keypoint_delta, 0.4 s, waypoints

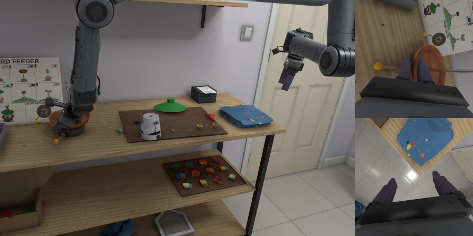R 514 344 1239, -15 99 5, 20 -2 98, 94. L -439 502 1015, -62 63 46, 11 -51 85, 22. Base. Camera 576, 3 40 91, 100 -7 0

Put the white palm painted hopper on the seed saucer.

R500500500 L503497497501501501501501501 B500500500
